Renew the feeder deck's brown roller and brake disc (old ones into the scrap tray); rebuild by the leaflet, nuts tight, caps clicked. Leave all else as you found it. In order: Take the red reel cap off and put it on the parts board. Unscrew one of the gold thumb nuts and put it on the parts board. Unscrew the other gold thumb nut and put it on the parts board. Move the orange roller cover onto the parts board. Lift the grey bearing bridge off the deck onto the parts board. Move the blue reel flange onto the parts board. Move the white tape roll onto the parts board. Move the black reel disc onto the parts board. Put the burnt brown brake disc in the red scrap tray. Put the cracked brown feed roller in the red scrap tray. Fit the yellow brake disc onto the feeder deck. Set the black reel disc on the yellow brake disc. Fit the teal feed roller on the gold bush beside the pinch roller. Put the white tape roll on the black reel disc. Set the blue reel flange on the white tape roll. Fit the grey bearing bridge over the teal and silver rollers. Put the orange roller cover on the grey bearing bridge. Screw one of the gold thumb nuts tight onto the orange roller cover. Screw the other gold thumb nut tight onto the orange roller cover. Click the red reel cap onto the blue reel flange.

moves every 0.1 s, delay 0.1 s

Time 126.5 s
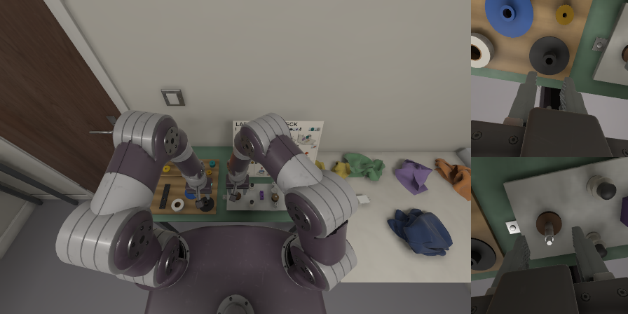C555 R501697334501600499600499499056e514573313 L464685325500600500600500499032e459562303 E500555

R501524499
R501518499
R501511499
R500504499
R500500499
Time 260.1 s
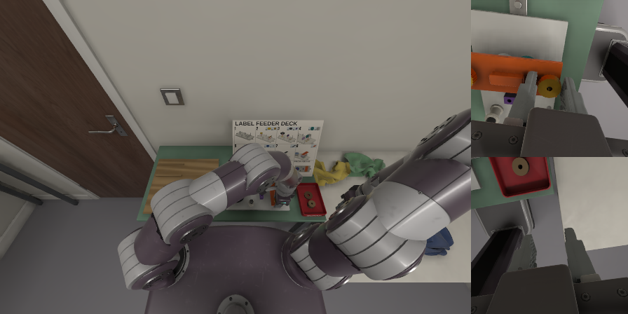C555 R599664302500600500600500501039e572545282 L545693322500600500503500400032e508581299 E500555

L499499499500440500500
L499499499500440500500
L500499499500440499500
L499500499500441499500
L499500500499441499500
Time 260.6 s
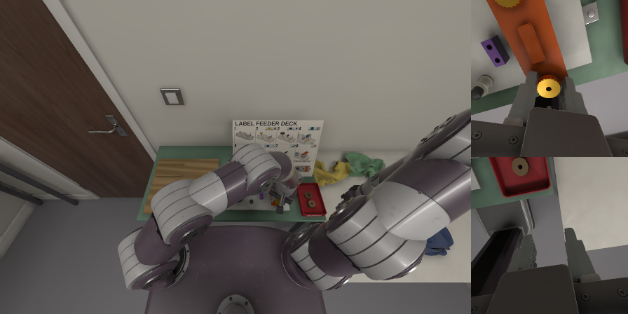C555 R599664302500600500600500501039e572545282 L545693322500600500591500458032e508581298 E500555

L499499500499440499500
L499499499500440500500
L499499499500440500500
L499499499500440500500
L499499499500440500500
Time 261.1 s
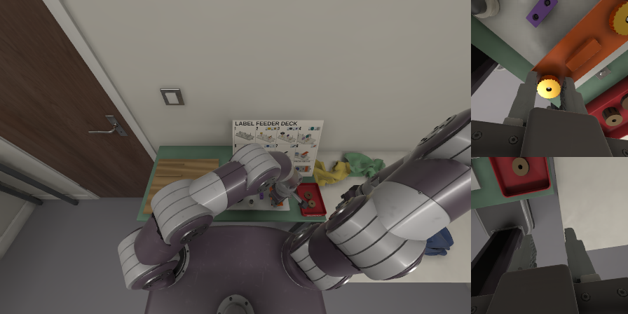C555 R599664302500600500600500501039e572545282 L545693322500600500584500554032e508581298 E500555

L499499499500440499500
L499499500500444499500
L499499500500452500500
L500499499500467500468
L500499499500485500500
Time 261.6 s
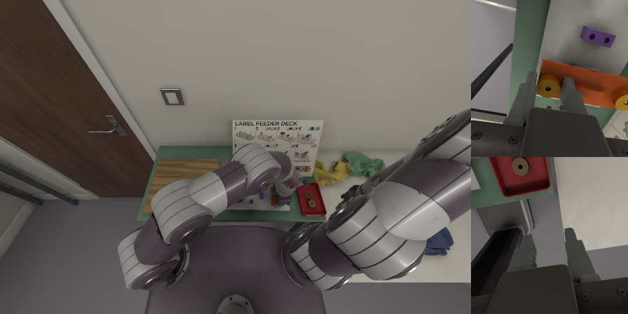C555 R599664302500600500600500501039e572545282 L545693322500600500490500600032e508581299 E500555

hold
hold
L499500500500509500500
L499500500500525500500
L499500500501541500500
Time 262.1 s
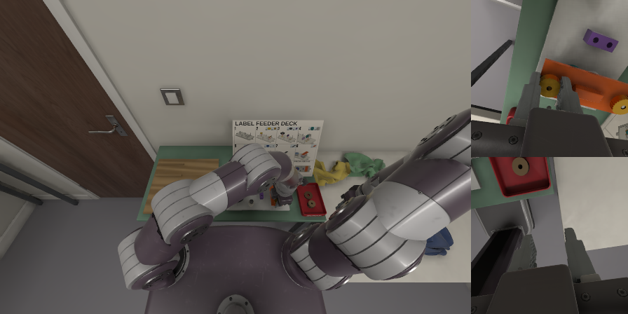C555 R599664302500600500600500501039e572545283 L545693322500600500492500600024e508582299 E500555

L499500500501552500500
L499500500500557500500
L499500500501560500500
L499500500501560500500
L499500500501560500500
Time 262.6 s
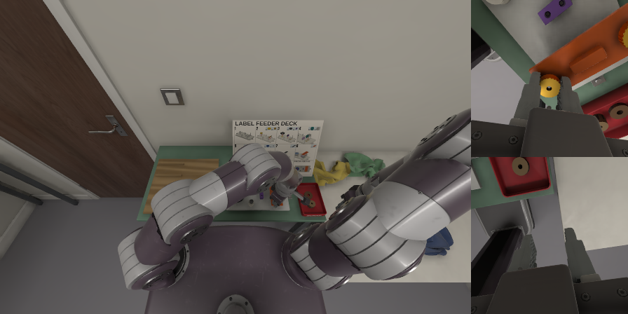C555 R599664302500600500600500501039e572545283 L545693322500600500580500560024e508581299 E500555

L499500500501560500500
L499500500501560500500
L499500500501560500500
L499500500501560500500
L499500500501559500500
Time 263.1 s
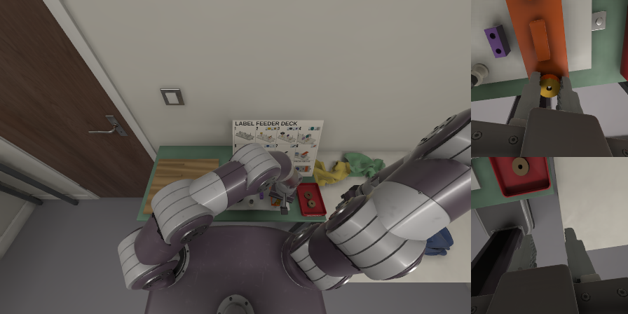C555 R599664302500600500600500501039e572545282 L545693322500600499589500455024e508581299 E500555

L500500500501560500500
L500500500501560500500
L500500500501560500500
L500500500501560500500
L500500500501560499500
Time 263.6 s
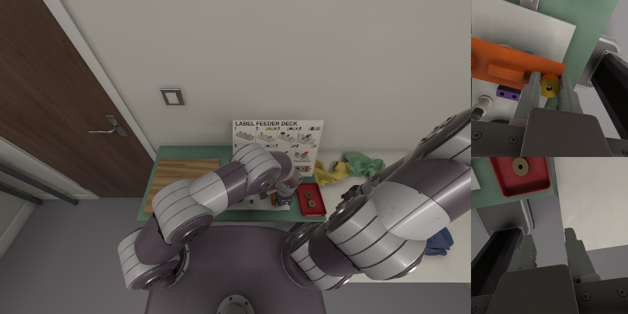C555 R599664302500600500600500501039e573545282 L545693322499600499499499400024e508582299 E500555

L500500500501560499500
L500500500501560500500
L500500500501560500500
L500500499501560500500
L499500499501560500500
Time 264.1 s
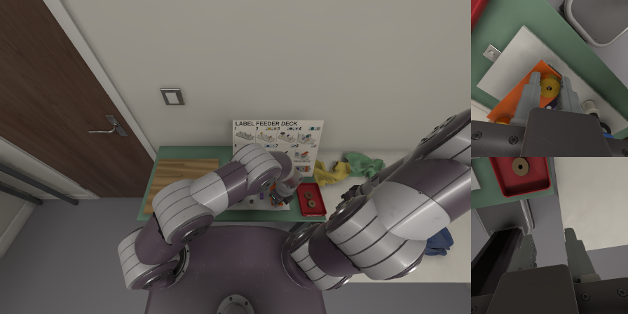C555 R599664302500600500600500501039e573545282 L545693322499600499410499457024e508582299 E500555

L499500499501560500500
L499500499500556500500
L499500499500548500500
L499500499500533500500
L499500499500515499500
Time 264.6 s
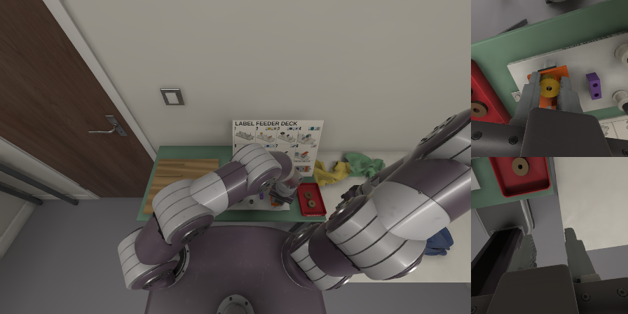C555 R599664302500600500600500501039e573545282 L545693322499600500411499546024e508582299 E500555

hold
hold
L499500499500500500510
L499500499500500500508
hold
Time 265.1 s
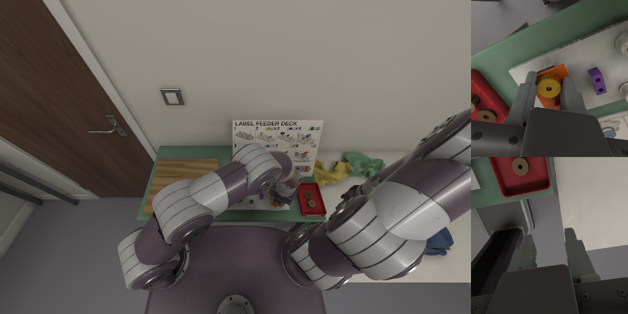C555 R599664302500600500600500501039e572545282 L545693322499600500418499558034e508582299 E500555

hold
L499498500500497499500
L499499500500483499500
L499499499500467500500
L499499499500453500500
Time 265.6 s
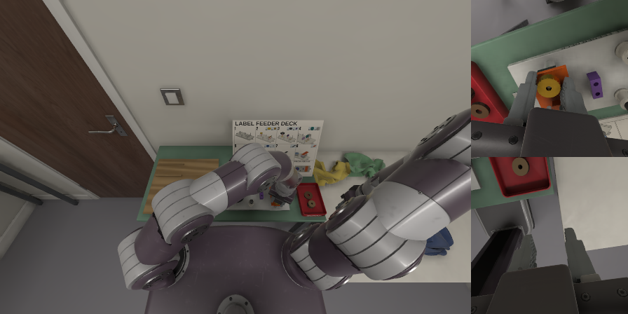C555 R599664302500600500600500501039e572545282 L545693322500600500410500543032e508581299 E500555

L499499499500445500500
L499499499500441500500
L499499499500440500500
L499499500500440500500
L499500500500441500500
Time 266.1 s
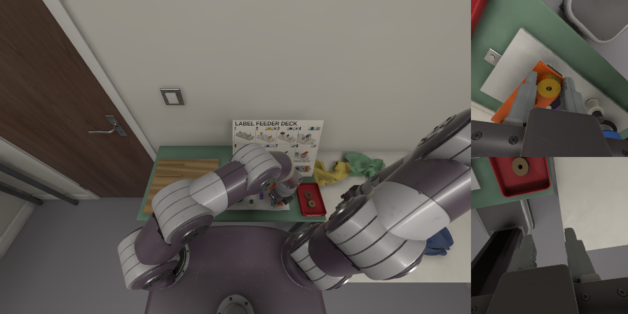C555 R599664302500600500600500501039e572545282 L545693322500600500417500444032e508581299 E500555

L499500499500440500500
L499499499500439499500
L499499499500440499500
L499499499500440500500
L500499499499440500500
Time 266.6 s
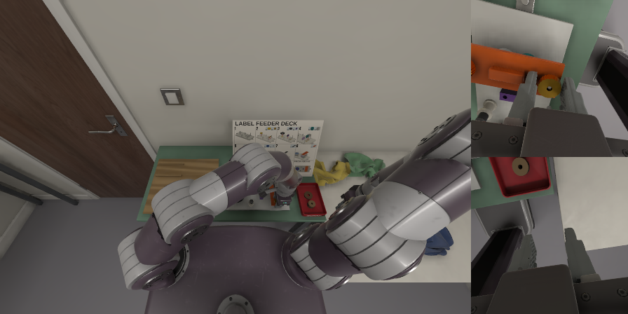C555 R599664302500600500600500501039e572545282 L545693322500600500514500401032e508581299 E500555

L500499500499440499500
L499499500500440499500
L498499499500441500500
L499499499500441500500
L499500499500440500500
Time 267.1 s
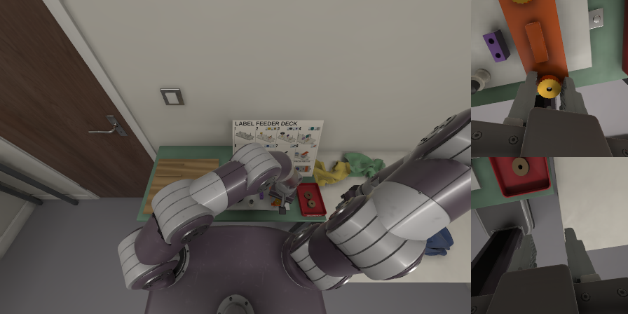C555 R599664302500600500600500501039e572545282 L545693322500600500591500459032e508581299 E500555

L499500499500439499500
L499499499500440499500
L499499500500440499500
L499499500500440500500
L499499499499440500500
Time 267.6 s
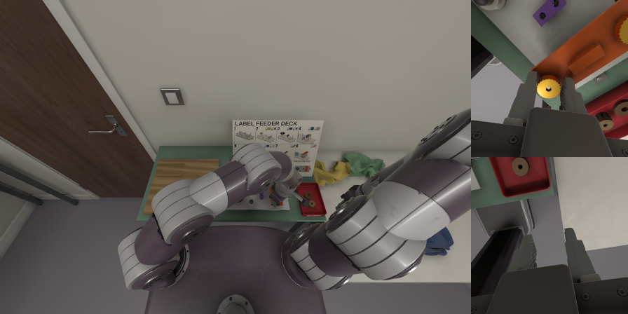C555 R599664302500600500600500501039e572545282 L545693322500600500570500572032e508581299 E500555

L499499499500442499500
L499499499500448499500
L499499499500459500468
L499499500500476500500
hold
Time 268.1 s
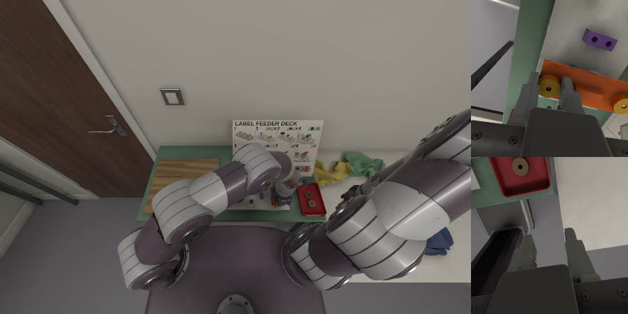C555 R599664302500600500600500501039e572545282 L545693322500600500486500599025e508581299 E500555

hold
L500500500500503500500
L500500500500517500500
L500500500501533500500
L500500500501547500500
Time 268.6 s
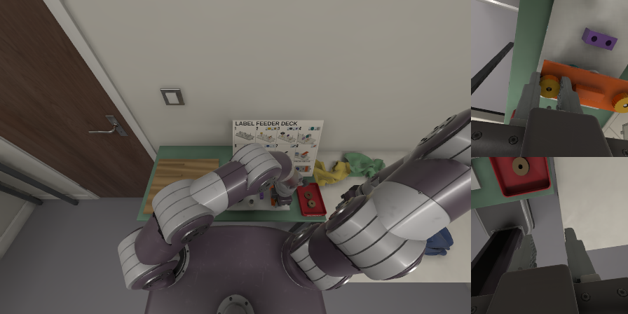C555 R599664302500600500600500501039e573545283 L545693322500600500499500600025e508582299 E500555

L500500500500556500500
L500500500500560500500
L500500500501561500500
L500500500501561500500
L499500499500561500500
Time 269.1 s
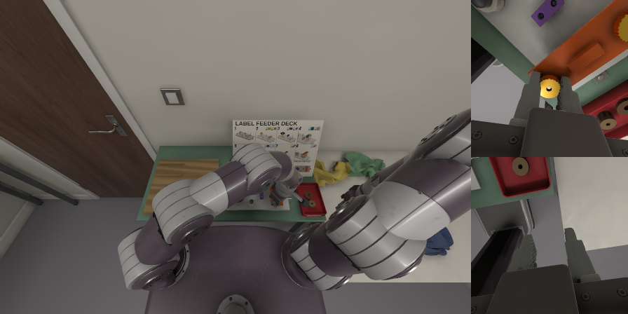C555 R599664302500600500600500501039e573545282 L545693322500600500586500551025e508581299 E500555

L499500499500560500500
L499500499500560500500
L499500499500560500500
L499500499500560500500
L499500499501560500500
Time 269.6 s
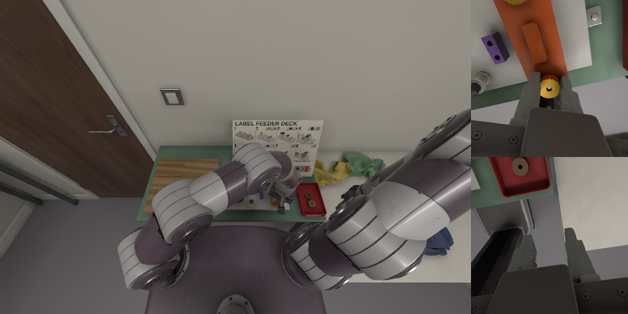C555 R599664302500600500600500501039e572545282 L545693322500600500584500445024e508581299 E500555

L499500499501560500500
L499500499501560500500
L499500500501560500500
L499500500501560500500
L499500500501560500500
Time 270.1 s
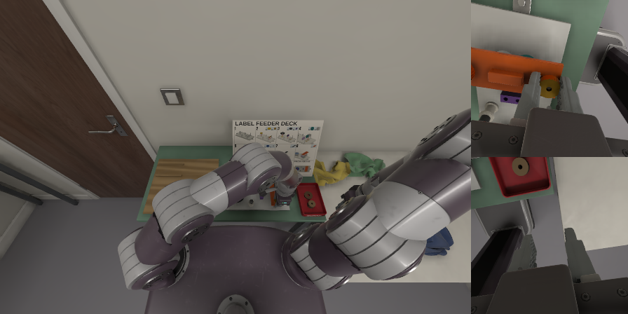C555 R599664302500600500600500501039e572545282 L545693322500600499488499401024e508582299 E500555

L499500500501560500500
L499500500501560500500
L499500500501560500500
L499500500501560500500
L499500500501560499500
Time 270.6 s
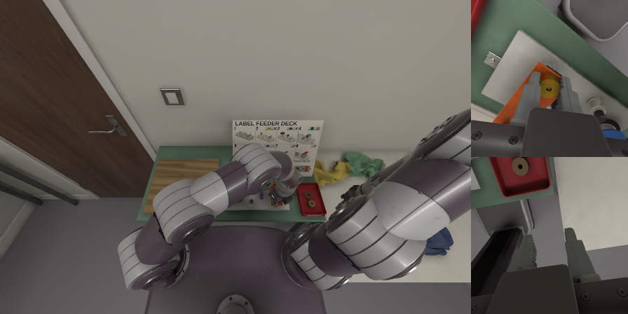C555 R599664302500600500600500501039e572545283 L545693322499600499406499467024e508582299 E500555

L499500500501559499500
L499500500501552499500
L499500500501542500500
L499500500501525500500
hold
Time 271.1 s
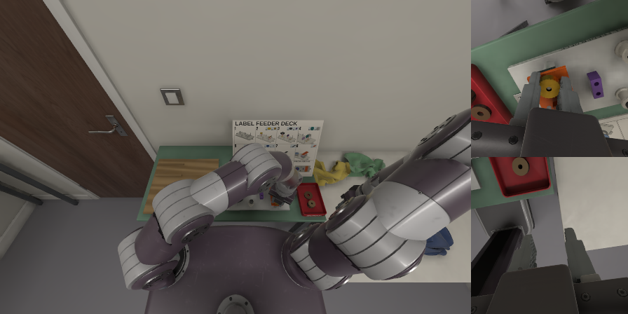C555 R599664302500600500600500501039e572545282 L545693322500600500416500555024e508582299 E500555

hold
hold
L499500500500500500510
L499500500500500500508
hold
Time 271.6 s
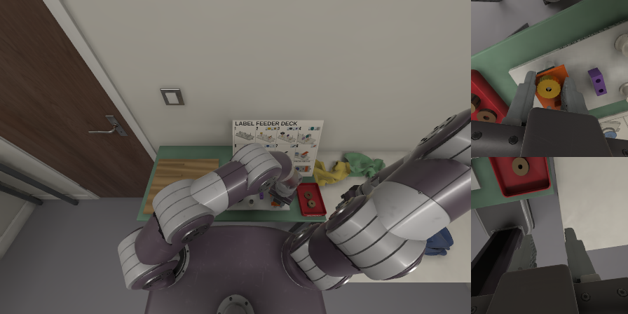C555 R599664302500600500600500501039e572545282 L545693322499600499418500558034e508582299 E500555

hold
L500498499501491500500
L499499499501475500500
L499499500500459499500
L499499500500448499500
